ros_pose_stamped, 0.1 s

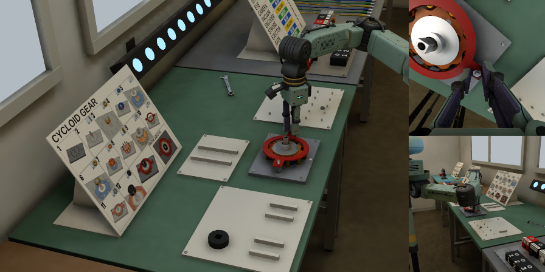R 589 -78 54, 0 0 -100, 34 -94 0, 20. Base. Camera 679 1383 912, 10 -85 -52, -99 -8 -6
pose: {position: {x: 0.5887, y: -0.0777, z: 0.0536}, orientation: {x: 0.985, y: 0.174, z: 0.000, w: 0.000}}
gripper: {position: 0.0199}
base: {forward: 0.0000, left: 0.0000, turn_left: 0.000}

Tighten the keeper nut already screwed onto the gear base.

pose: {position: {x: 0.5886, y: -0.0777, z: 0.0534}, orientation: {x: 0.985, y: 0.174, z: 0.000, w: 0.000}}
gripper: {position: 0.0000}
base: {forward: 0.0000, left: -0.0001, turn_left: 0.000}
